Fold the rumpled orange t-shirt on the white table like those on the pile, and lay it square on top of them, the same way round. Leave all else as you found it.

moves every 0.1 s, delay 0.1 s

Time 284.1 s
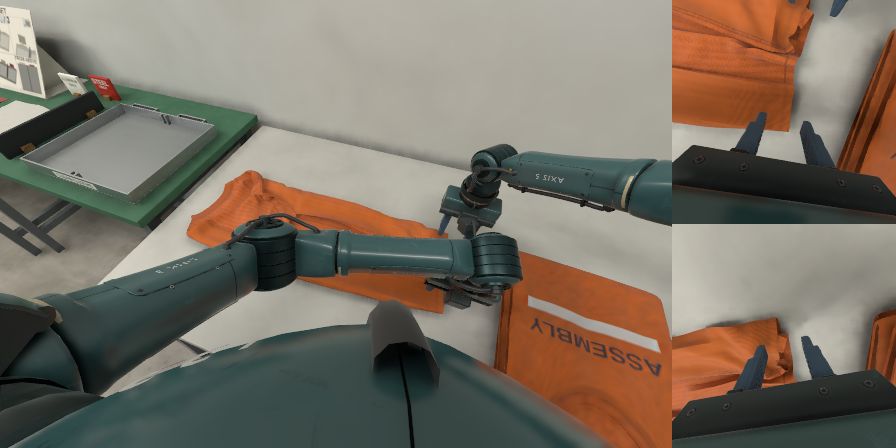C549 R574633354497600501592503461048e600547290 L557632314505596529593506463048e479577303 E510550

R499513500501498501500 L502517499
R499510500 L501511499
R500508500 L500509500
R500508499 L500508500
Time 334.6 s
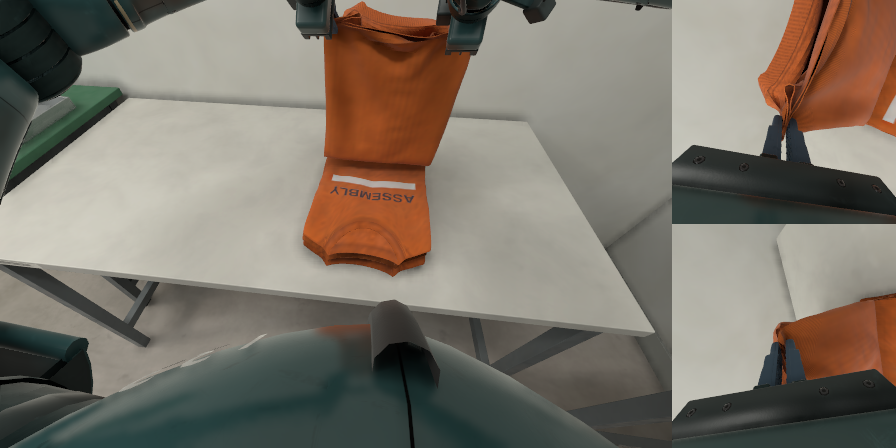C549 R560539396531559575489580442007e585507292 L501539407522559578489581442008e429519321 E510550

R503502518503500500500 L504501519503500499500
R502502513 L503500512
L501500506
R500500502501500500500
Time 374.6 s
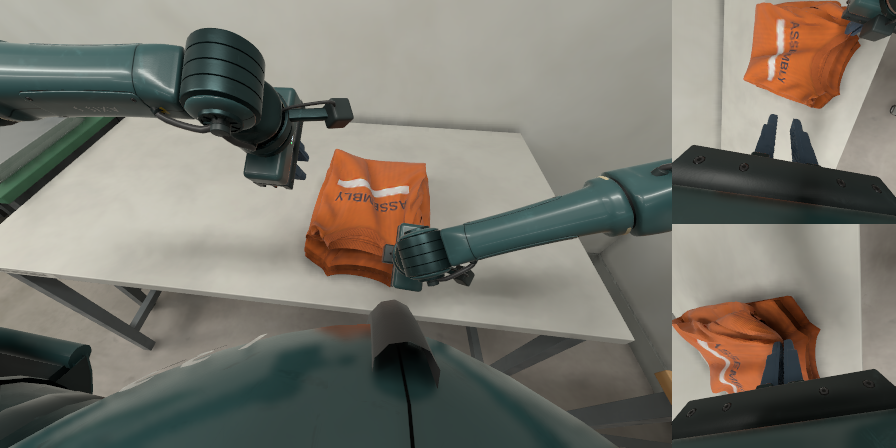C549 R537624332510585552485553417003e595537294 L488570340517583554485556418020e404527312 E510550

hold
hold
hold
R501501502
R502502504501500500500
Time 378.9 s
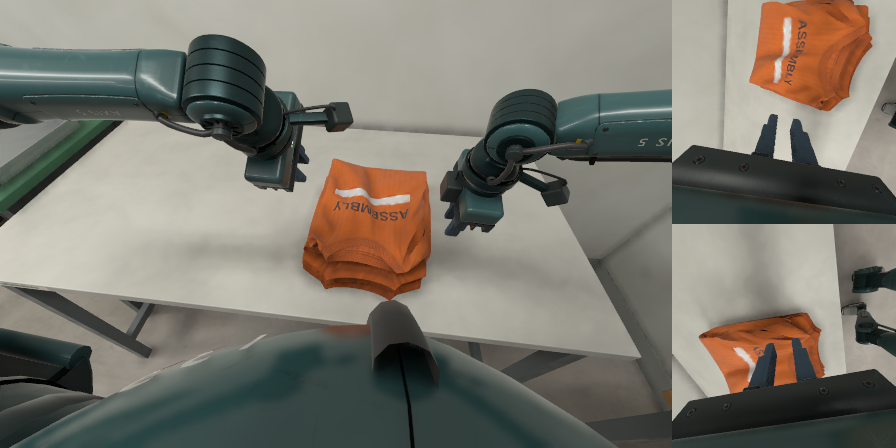C549 R553592329504598520482521404023e611516277 L488571340517583553485556418020e403527310 E510550

B560504499
B558504500
B554504500
B544503500
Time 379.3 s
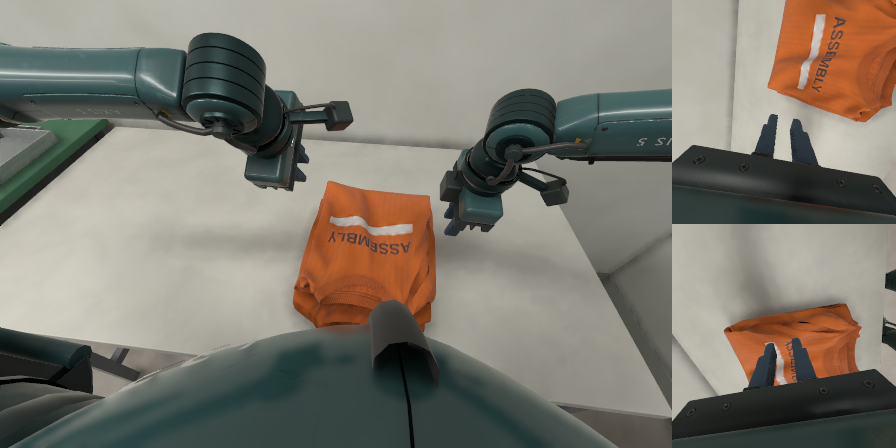C549 R553592329504598520482520404023e611516276 L488571340517583553485555418020e403527309 E510550

B531502499
B516501500
hold
hold
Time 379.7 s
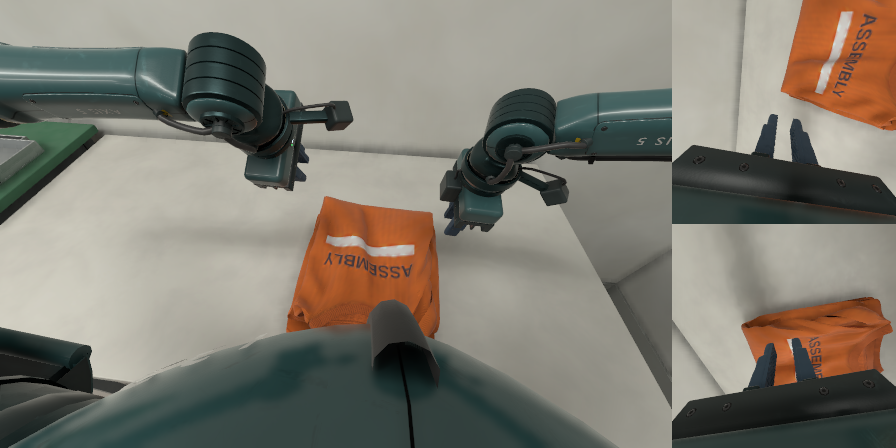C550 R553593329504598520482520404023e611516278 L488572340517583553485555418020e403527311 E510550

hold
hold
hold
hold
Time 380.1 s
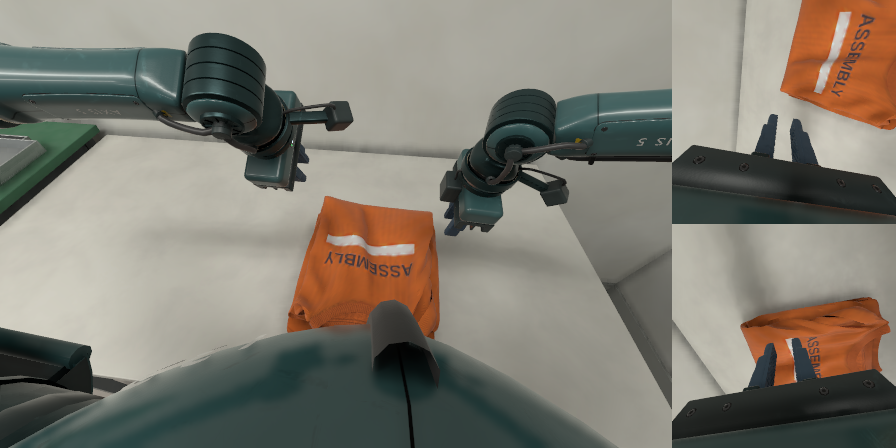C549 R553592329504598520482520404023e611516279 L488571340517583553485555418020e404527312 E510550

hold
R500503505499500501497 L502507505497500500497
R500507510498500502493 L505516511493500500495
R499510516497500503500 L507524516490501500500
R499512519497499504497 L509529519488501500497
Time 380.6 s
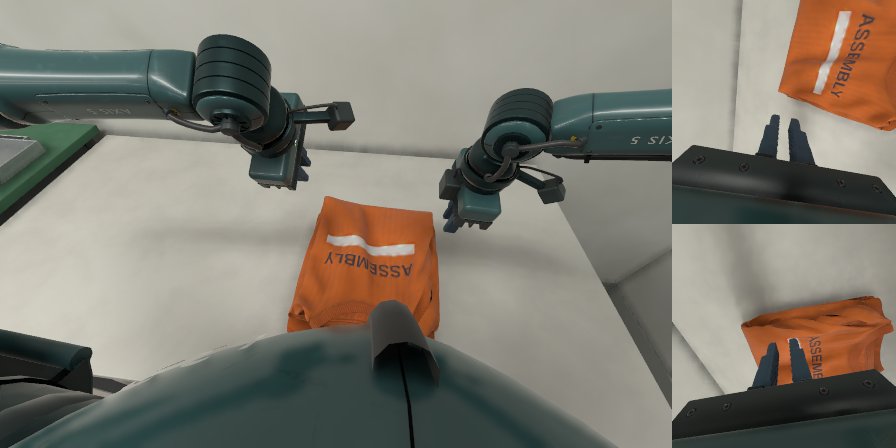C549 R553593331502598519481519404016e611518280 L489574343517585549485552416015e405529313 E510550

R499513521496499505500 L509531521487501500500
R499513521496500505496 L510532522487501500500
R498513521496500505500 L510532522487501499500
R499513521497499505500 L509531521487501499496
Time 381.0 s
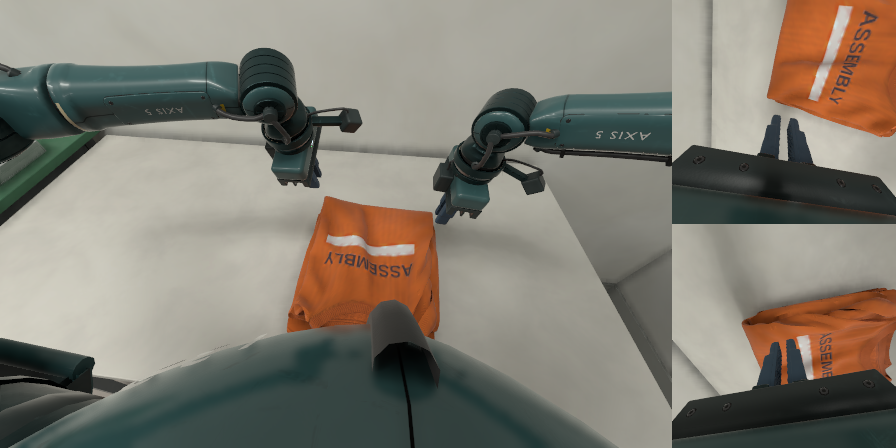C549 R553599340496599513481512403008e608523284 L493587351517593532483535408012e410534316 E510550

R499513521497499505500 L509530521487501500500
R500513521496500504492 L510531521486501500495
R499514521496500504500 L510531521486500500500
R499513521497500504500 L509530521488500500500
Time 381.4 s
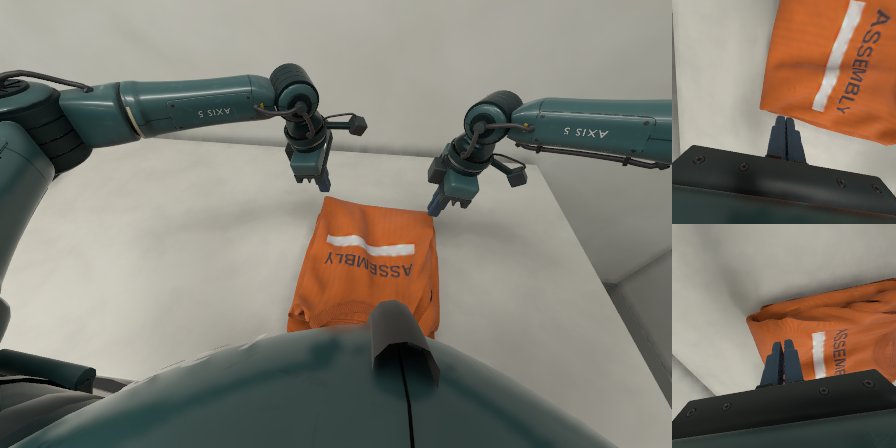C549 R553603348489599508481506402004e604530288 L496599359517597515482518403001e420541320 E510550

R500510516498500504500 L507523517491501500500
R500507511498499503500 L505517511493501500500
R500506505 L502511506
R499508502500500500500 L500509502
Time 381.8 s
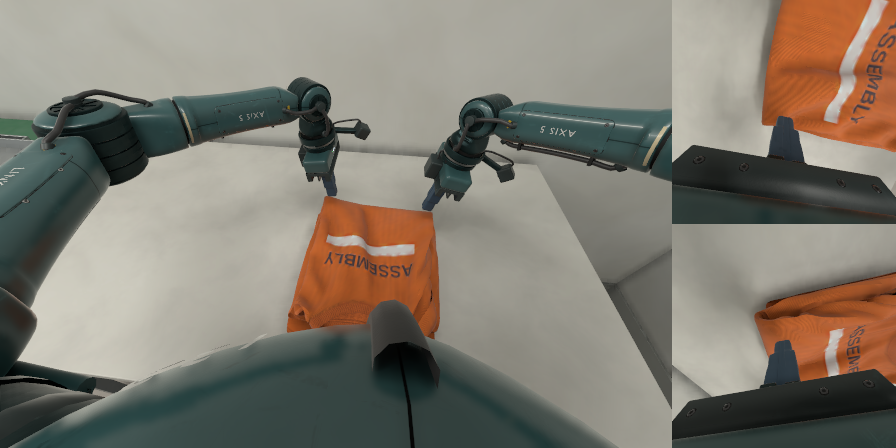C549 R552608355483599504482501402000e599535291 L500610366517599498481502402000e432547322 E510550

R500510500 L500510501
R500512500 L500513500500499500500
R501514500 L500515500
R500514500 L500515500
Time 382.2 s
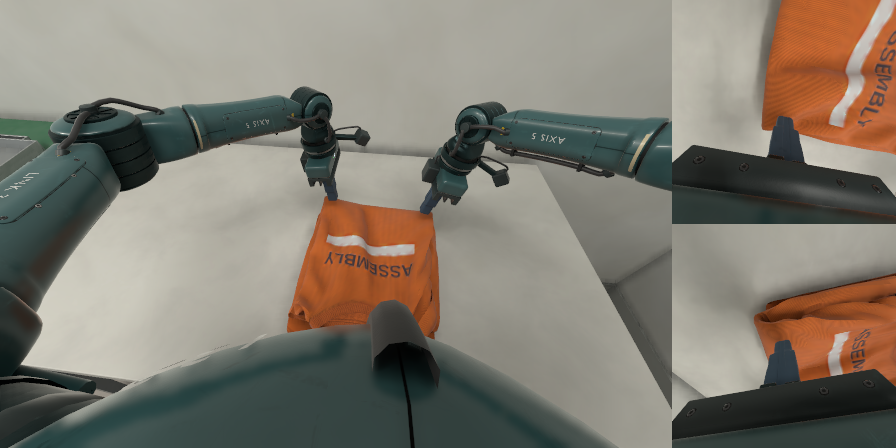C549 R552612356483598503482500402000e598538292 L500616368517599497482500402000e433549322 E510550

R499514499 L500514500
R499514499 L500514500
R500514500 L500515500
R501513500 L499514501
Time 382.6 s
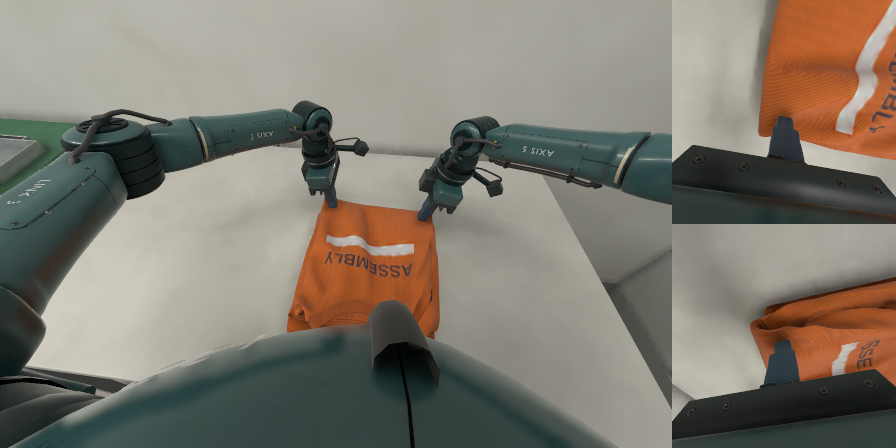C549 R552618356483598503482500402000e597541293 L500622367517599497482500402000e435552322 E510550

R502512500 L497511503
R504510500 L495508505
R505506501 L494504505
R506502501 L494501505
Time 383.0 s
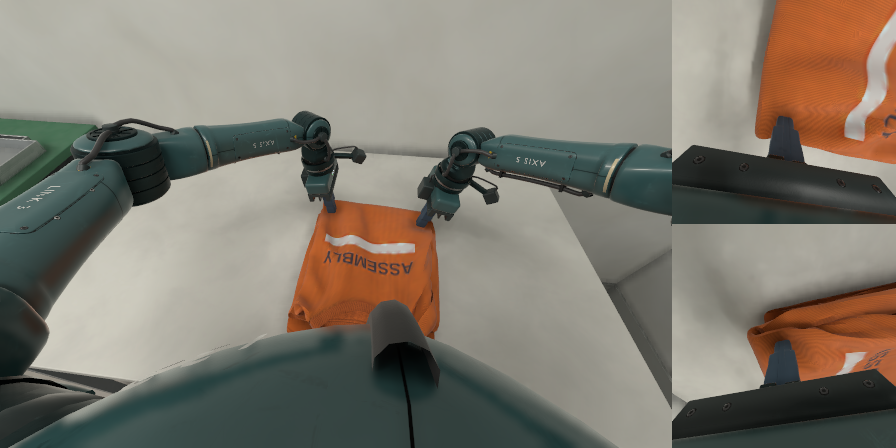C549 R553623356483598503482500402000e596544293 L499626368517599497482500402000e435555322 E510550

R504495501 L496494503
R502488500 L499488501
R500481500 L500481500
R500477500 L500477500
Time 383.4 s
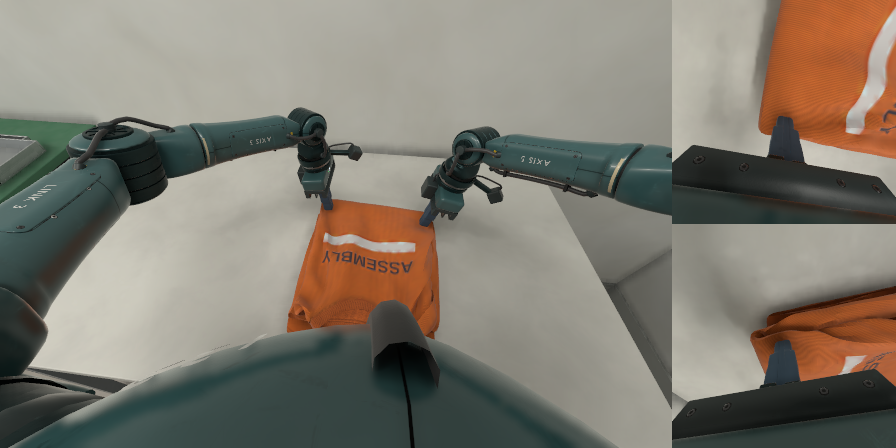C549 R554622357483598503482500402000e598543292 L497625370517599497482500402000e434554322 E510550

R500475501e503482499 L500475500
R500476501e503484498 L500476500
R500480500e503489499 L500481500
R500486500 L500486500
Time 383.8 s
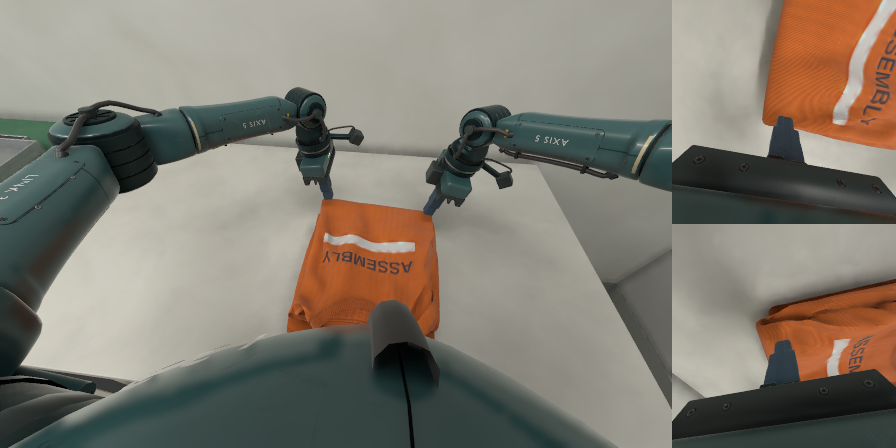C549 R554612357483598503482500402000e599537292 L497615370517599497482500402000e433549322 E510550

R500494500 L500494500
hold
L500500500
hold
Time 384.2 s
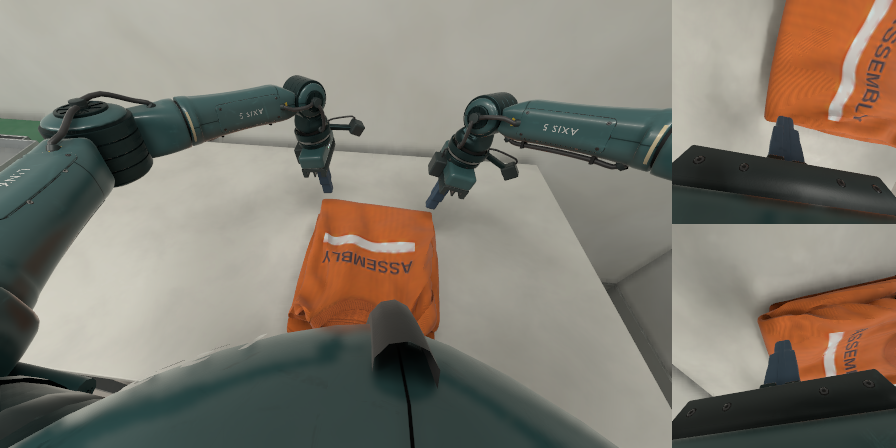C549 R554608357483598503482500402000e599535291 L497611370517599497482500402000e432547323 E510550

R499500498 L500500498
R497501490 L499501489
R494501480 L498502479
R490501469 L497502467
R487501462 L496502458e474497493
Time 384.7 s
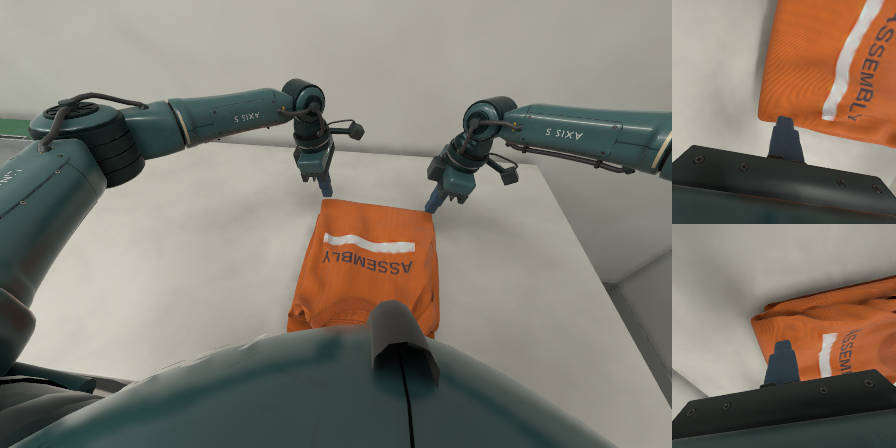C549 R553608352483598503482500402000e602534290 L497611365517599497482500402000e429547322 E510550

R486502458 L496503453500501500500e474496492
R486502458 L496502455
R489502466 L497502464
R492502477 L498502475
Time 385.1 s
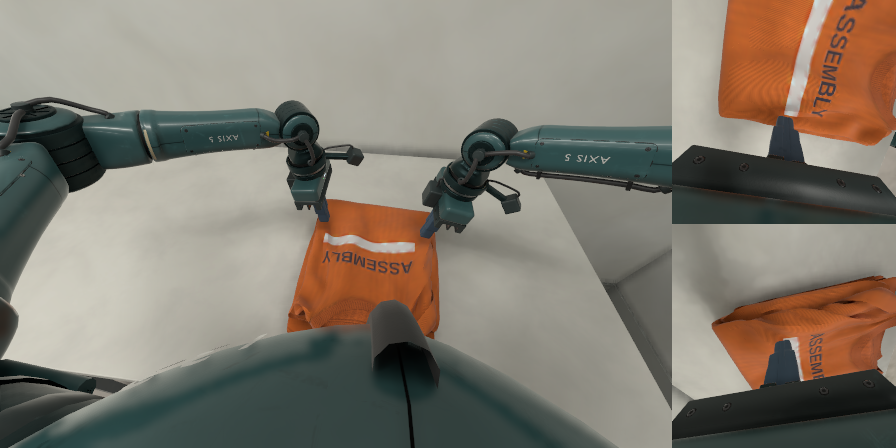C549 R547610336483599503482500402000e608532285 L495613347517598497481500402000e418547319 E510550

R496504488 L499505487
R498507496 L499507496
R499511500 L500510500
R500513500 L500513501
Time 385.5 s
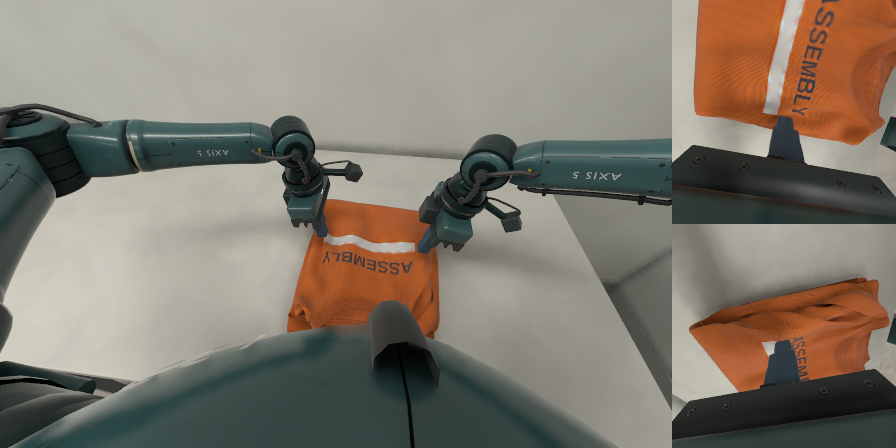C549 R545611329483599503482500402000e610532284 L495614340517598497481500402000e415547318 E510550

R500514500e498505502 L500514500
R500514500e498505502 L501513500
R500513500e498506502 L501513501
R500513500e498505502 L500514500
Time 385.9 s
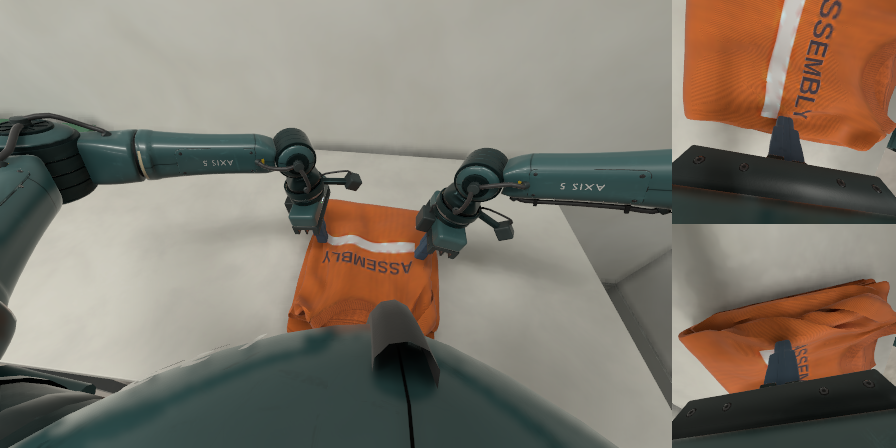C549 R545617329483599503482500402000e609534285 L495620340517598497481500402000e416550317 E510550

R500514500 L499514500
R501513499 L499513500
R505510498 L495510500
R508506498 L492506500
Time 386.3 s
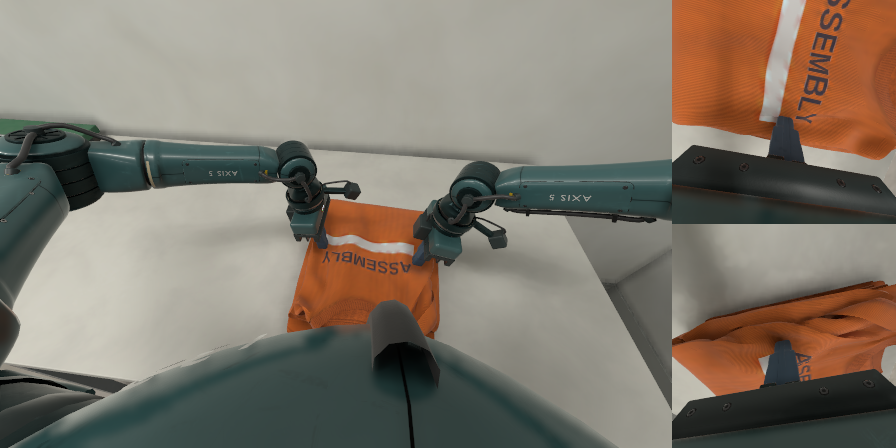C549 R545622329483599503482500402000e608537285 L494625340517598497481500402000e417553317 E510550

R508503497 L491502500
R507500498 L493500500
R504495499 L496495500
R502489499 L499489500
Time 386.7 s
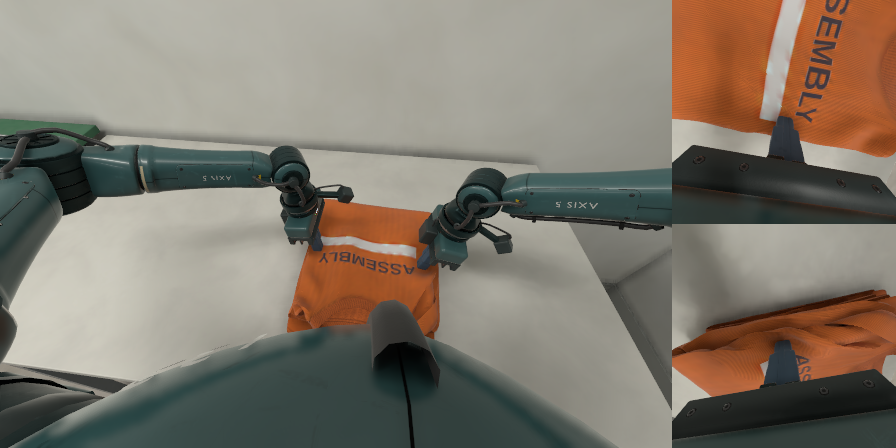C549 R548624328483598503482500402000e610538284 L491627340517598497481500402000e414553316 E510550

R500483500 L500483500
R500479501 L500479500
R500477501 L499477500
R500478500 L500478500
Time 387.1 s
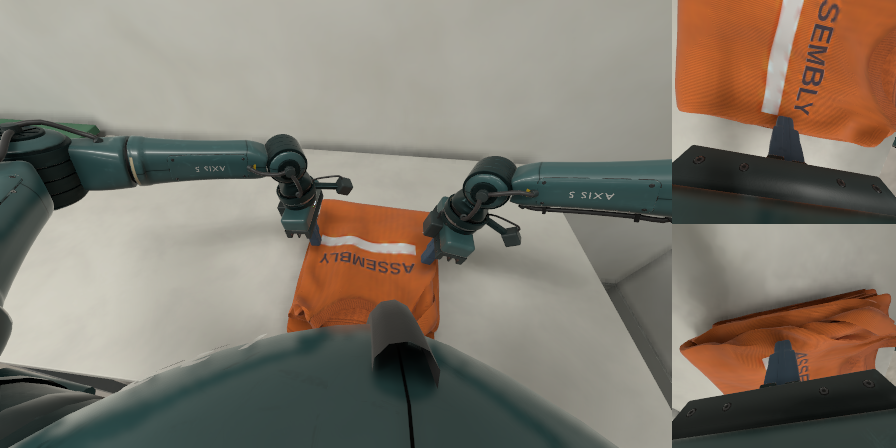C549 R549619328483599503482500402000e611534282 L491622340517598497481500402000e413550316 E510550

R500482500 L500482500
R500487500 L500488500
R500494500 L500494500500500500500
hold
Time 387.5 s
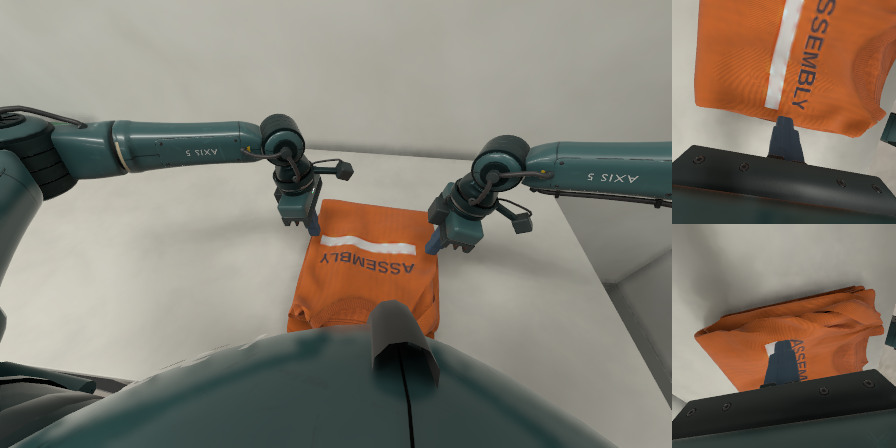C549 R549610328483599503482500402000e612531281 L491613340517598497481500402000e412547316 E510550

L500500500
hold
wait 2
R499499492 L499499491
R497498484 L498498480
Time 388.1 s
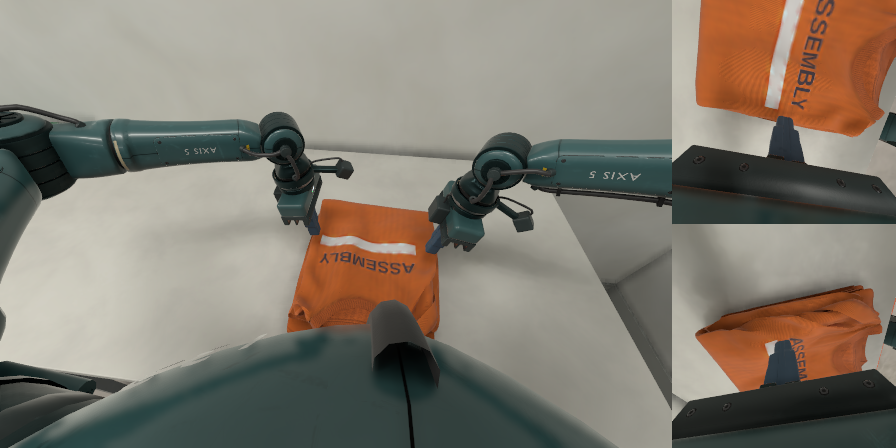C549 R549610328483599503482500402000e612531281 L491613340517598497481500402000e412547316 E510550

R495497475e506493493 L497498469
R493496470e507492492 L497498463e490496495
R493496466e508493491 L496497459
R493496466 L496496459
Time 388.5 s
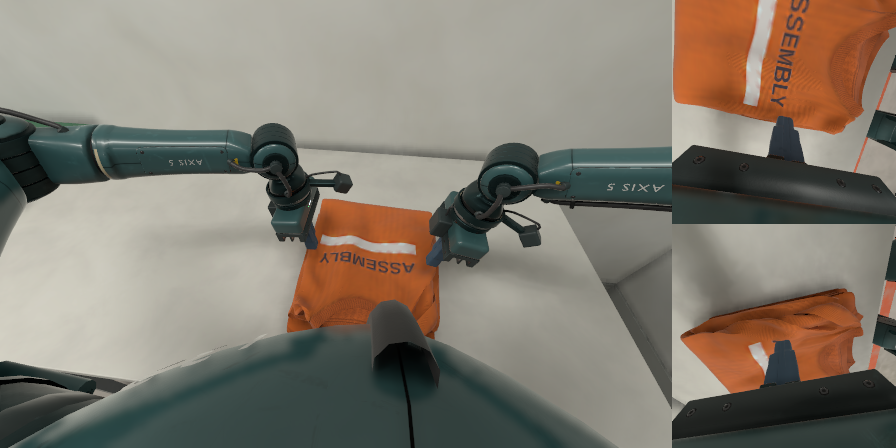C549 R547608319483599503482500402000e615528278 L490612329517598497481500402000e408546314 E510550

R493496466 L496497458
R493496468500500501500 L496498461
R494497474 L497498469
R496499482500500500500 L498499477
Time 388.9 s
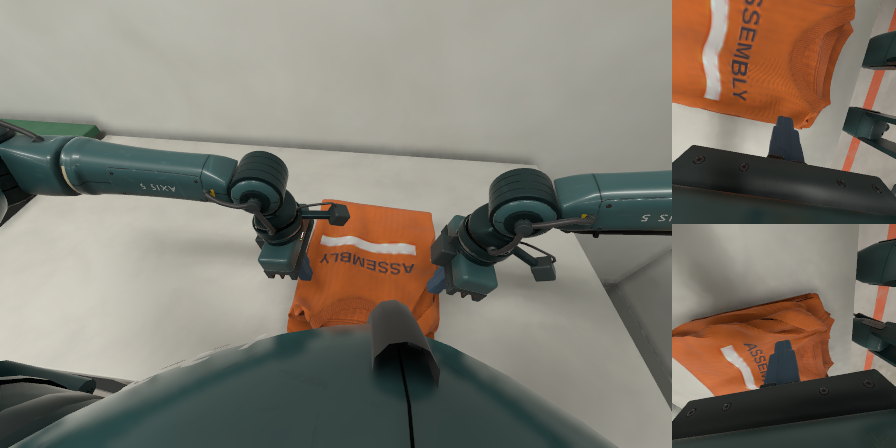C549 R544608306483599503482500402000e618527275 L488611313517598497481500402000e404546312 E510550

R498503491 L499503488
R500508497 L500508496
R500513499 L501513500
R500515500e497505504 L501516501
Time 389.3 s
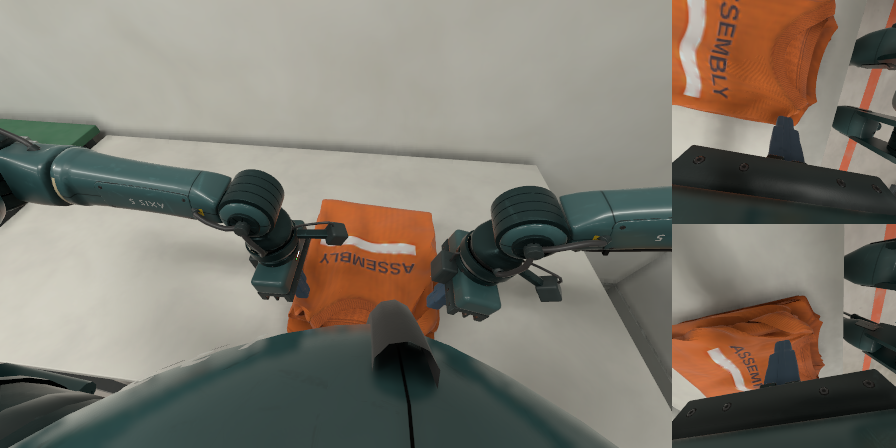C549 R543609300483598504482500402000e618528274 L487612305517598497482500402000e404547311 E510550

R499516500 L500517500
R500516500 L500517500
R500516500 L500516501
R500517500 L500517500500499500500
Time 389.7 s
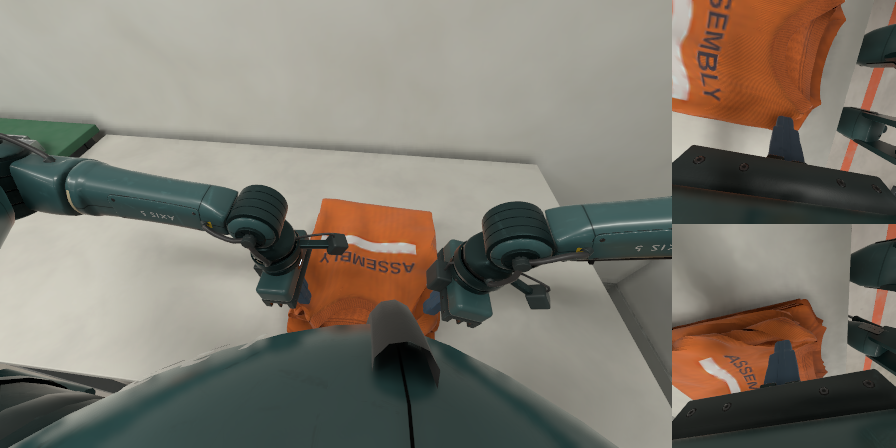C549 R543615300483598503482500402000e617530276 L488618305517598497481500402000e404551311 E510550

R500517499 L500517500
R500516498 L498516499
R502512495 L494511497e496501497
R505508491 L490507494
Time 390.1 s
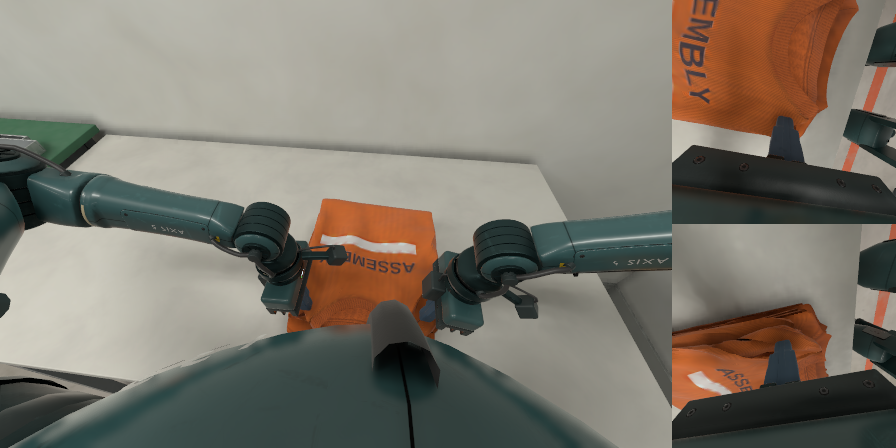C549 R543622299483598503482500402000e616535277 L487625305517598497482500402000e405554310 E510550

R505503490 L490503494
R504500492 L492500495
R503494497 L495494498
R501487499 L498487500
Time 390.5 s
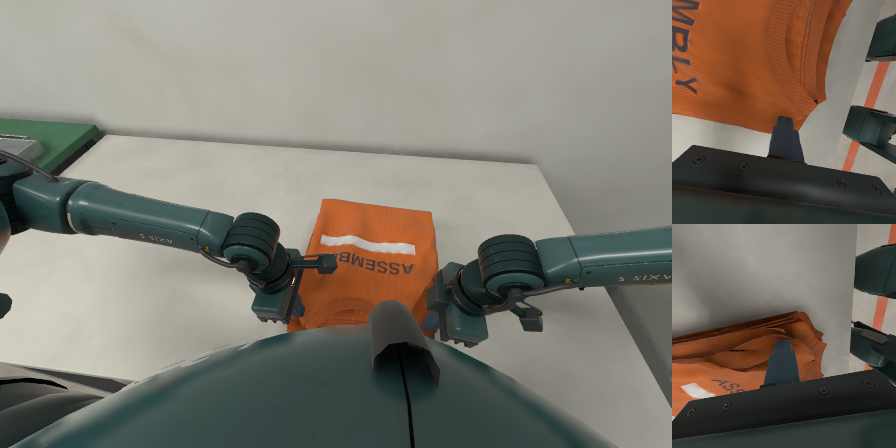C549 R544624296483598504482500402000e618536275 L484627303517598497482500402000e401554308 E510550

R500479500e502484497 L500479500
R500475500 L500474500
R500472500 L500472500
R500473500 L499473500
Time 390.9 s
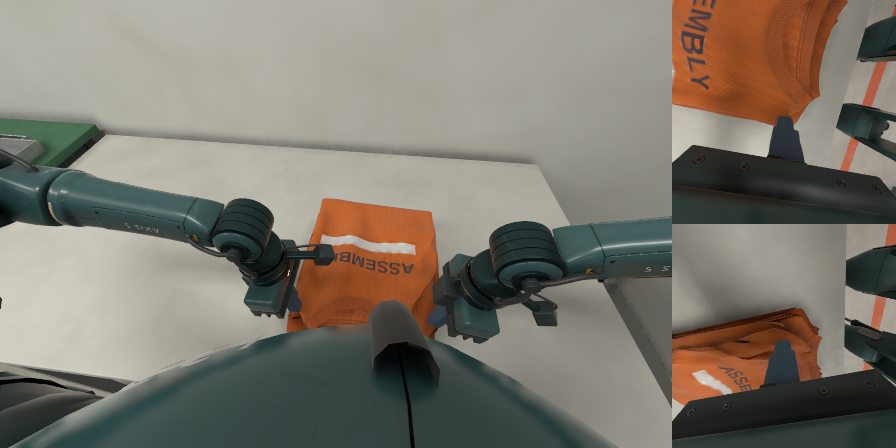C549 R545617295483598504482500402000e619531273 L483620303517598497482500402000e400550308 E510550

R500478501 L500479499
R500486501 L500486499
R500493501 L500492500
R500498500
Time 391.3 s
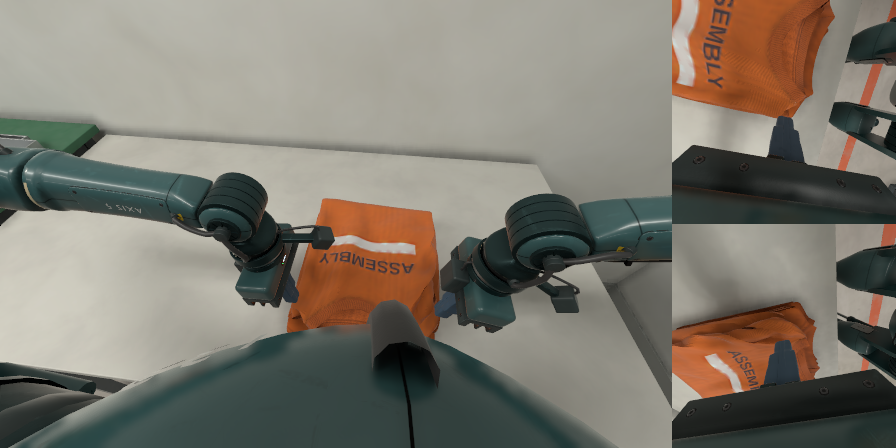C549 R545606296483598504482500402000e621526271 L483609303518598497482500402000e399546308 E510550

hold
R500500500
R500499500500500500510 L500500500500501500510
R501496500500500500509 L500496500500501500509
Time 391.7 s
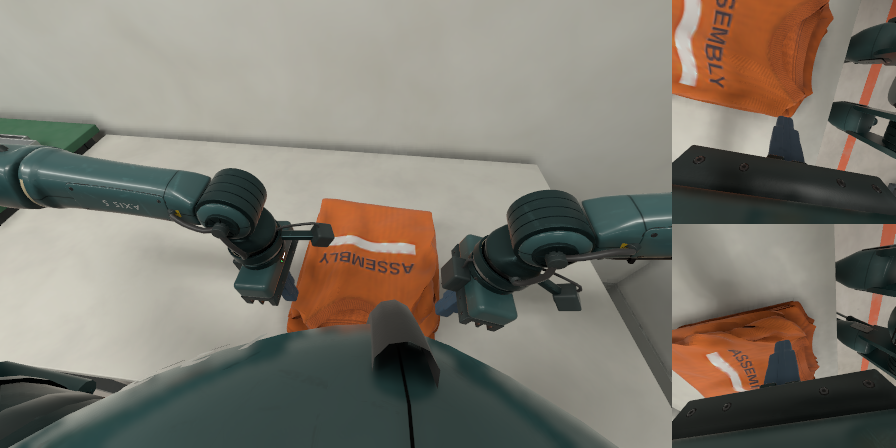C549 R545606295483598503482500402000e621526271 L483609303517598497482500402000e399545308 E510550

R501491500500500500520 L499491500500500500523
R502486500 L498485500
R503483500500500500528 L497482501501500501530
R505482500 L495481501e497486499
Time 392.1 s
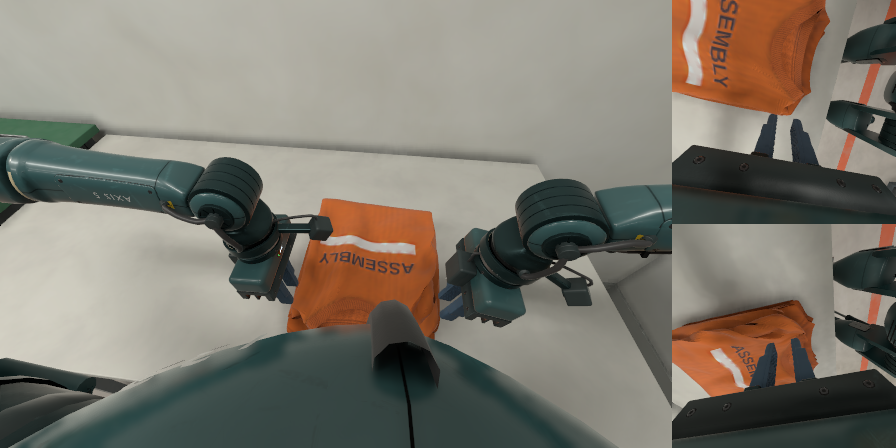C549 R545602295483598503482500402021e621524269 L482605303517598497482500402020e398544308 E510550

R506482499500500500527e504490490 L494480501500500500529
R507483499 L492481501
R509483499500500499525 L491482502500501500527
R511485499 L490484502
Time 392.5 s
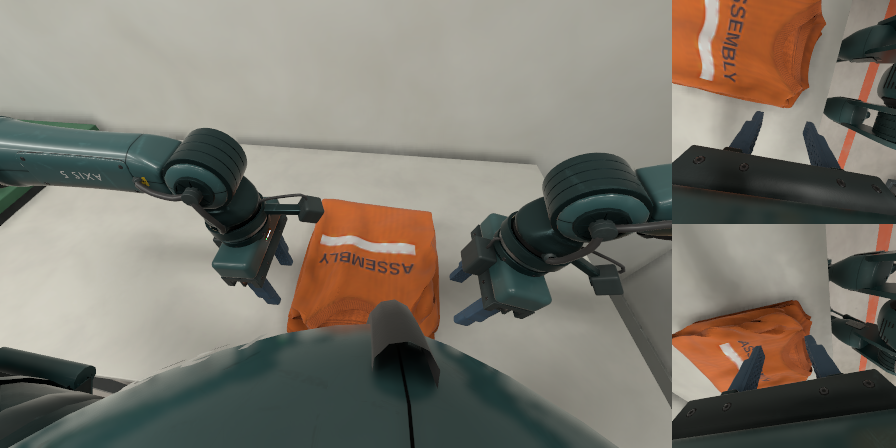C549 R548594295483598503482500402061e624521265 L479596303517598497482500402061e396538306 E510550

R513486499500500500523 L489484504500500500524
R514487499 L487485504
R514487499500500500522 L486485504500500500521
R515488499 L485486504
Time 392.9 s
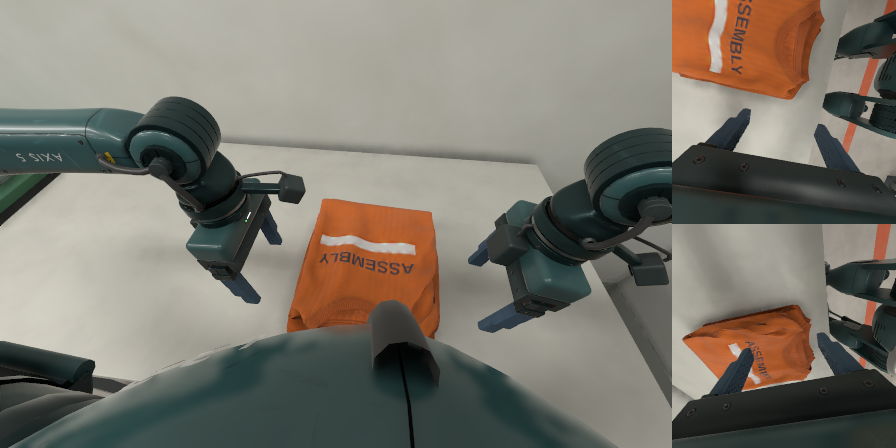C549 R553588294483598504482500402093e627520258 L474589305517598497481501402094e391535302 E510550

R515490499500500499513 L485488505500500501512
R513493499 L488491504
R509495499 L492494503
L496497502
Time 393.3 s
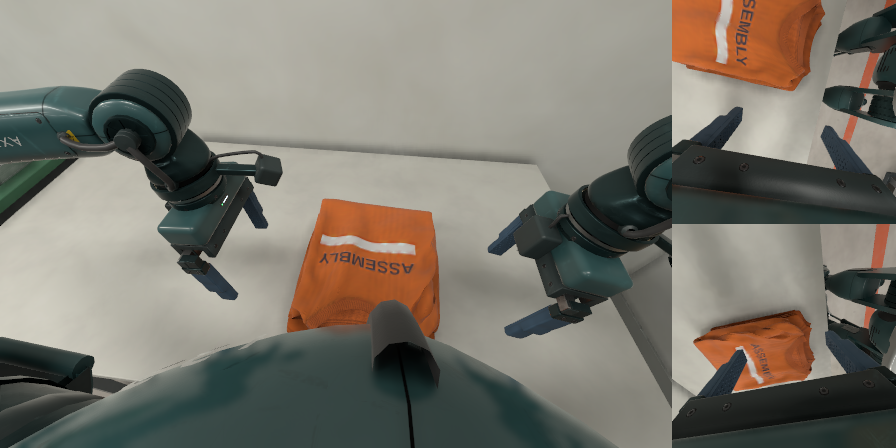C549 R559584294483598504482501402110e630520251 L469584307517599497481500402110e386534297 E510550

hold
L500500500
hold
B499500500
B492499500
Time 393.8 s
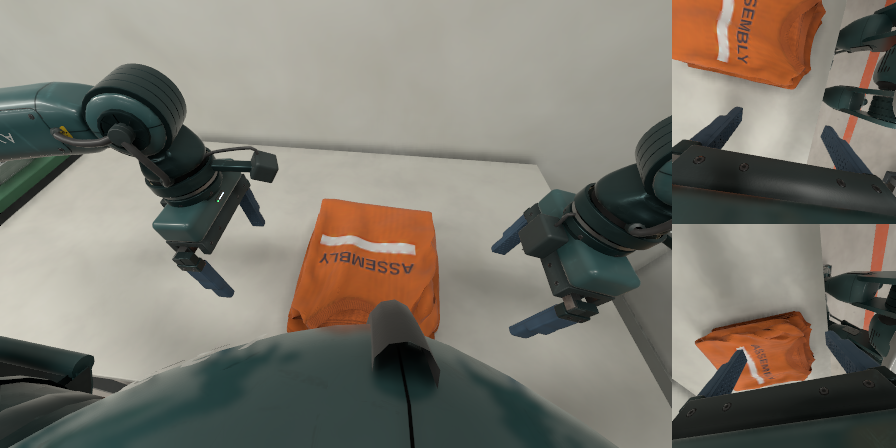C549 R559583294483599504482500402110e630520250 L468584307517599497481500402110e385533296 E510550

R500500500 B480499500
B466498500
R500499497500500500500 B454497500
R500499498 B445496500
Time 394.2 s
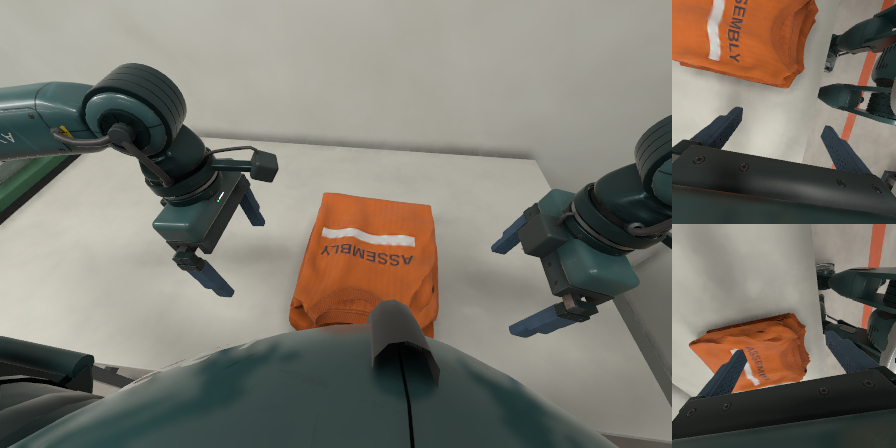C550 R559584293483599503482500402110e630520249 L468584307517599497481500402110e385533295 E510550

B439496500
B438496500
B440496500
B445496499
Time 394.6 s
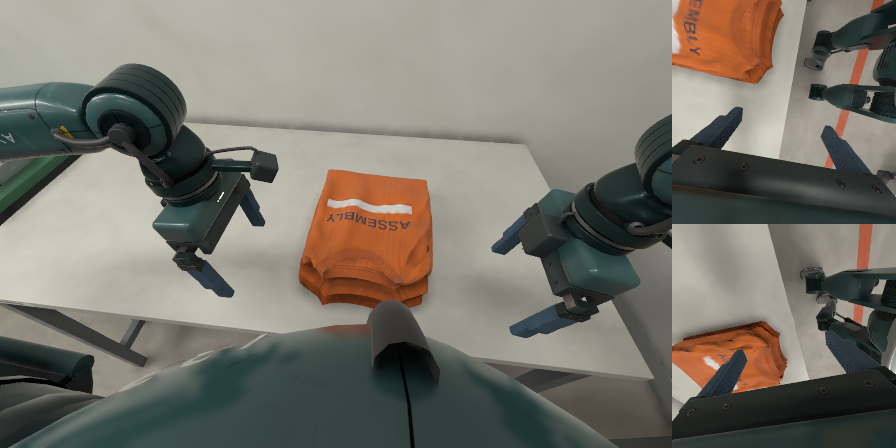C549 R560584294483599503482500402110e630520246 L468584307517599497481500402110e385533293 E510550

B453497499
B465498500
B478498500
hold
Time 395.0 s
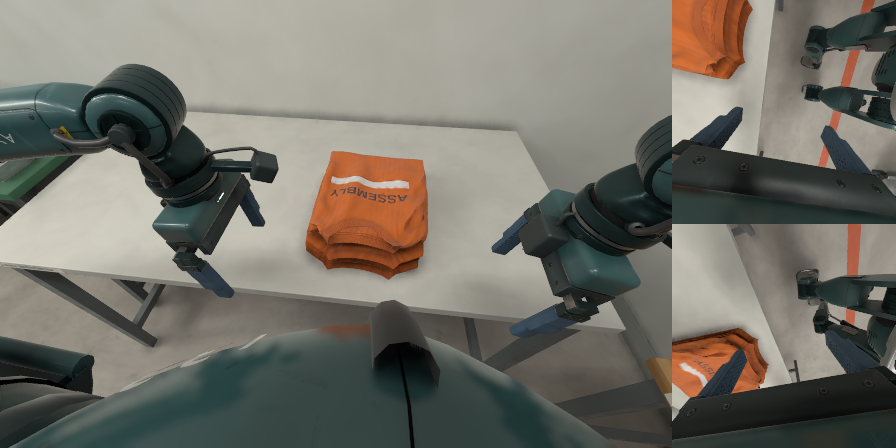C549 R560583294483599504482500402110e630520251 L468584307517599498481501402110e385534297 E510550

hold
hold
hold
hold
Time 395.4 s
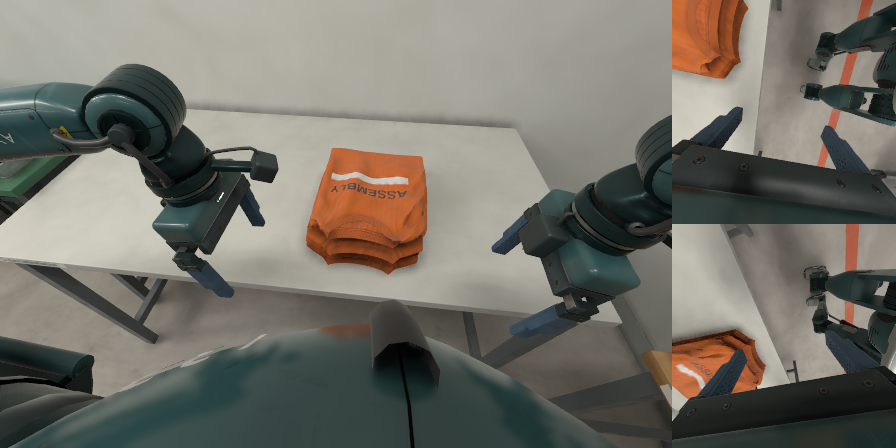C549 R560584294483599503482500402110e630520249 L468584307517599497481500402110e385533295 E510550

hold
hold
hold
hold
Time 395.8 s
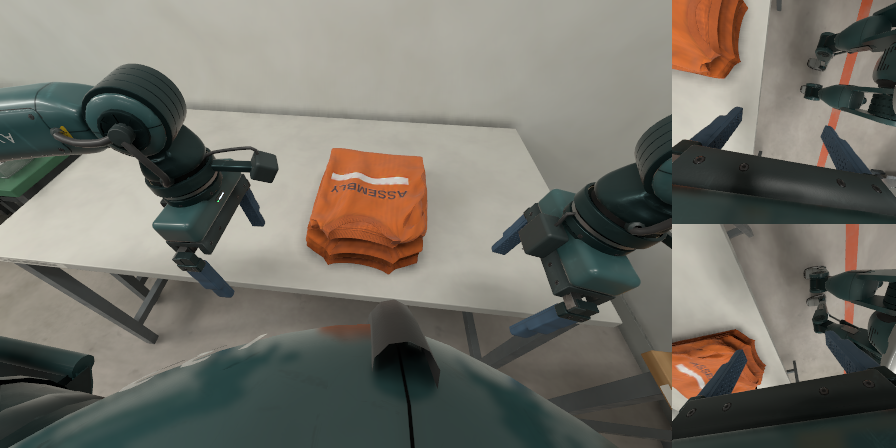C549 R560583294483599503482500402110e630520250 L468584307517599497481500402110e385533296 E510550

hold
hold
hold
hold
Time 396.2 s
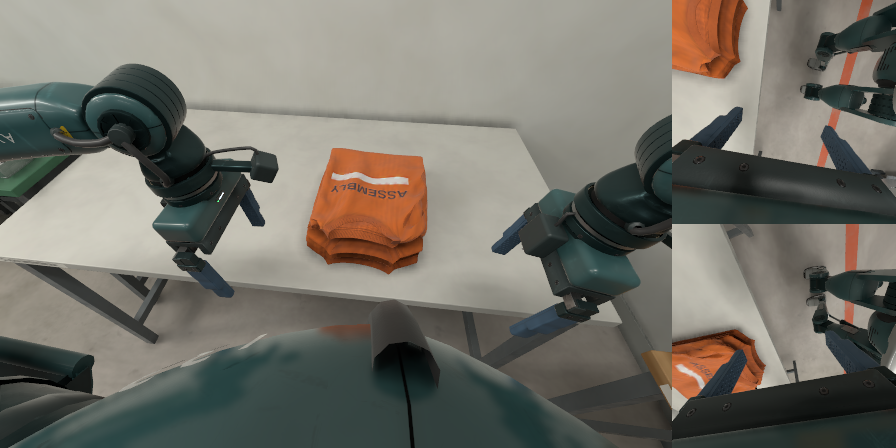C549 R560583294483599503482500402110e630520250 L468584307517599497481500402110e385533296 E510550

hold
hold
hold
hold
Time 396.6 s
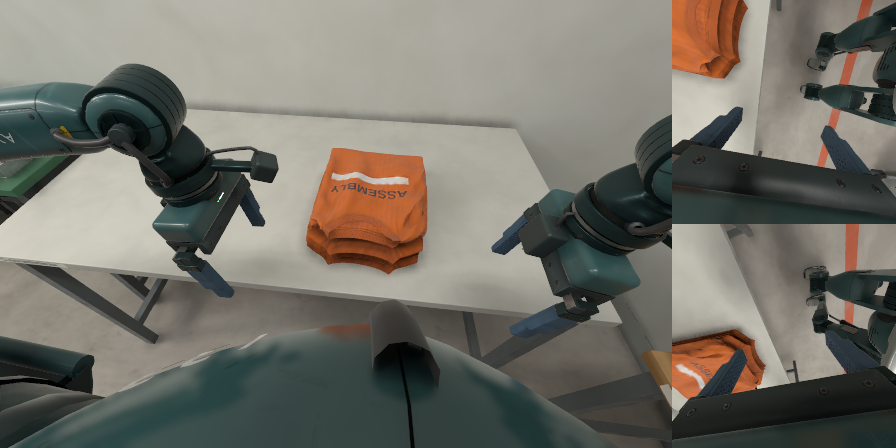C549 R560583294483599503482500402110e630520250 L468584307517599497481500402110e385533296 E510550

done
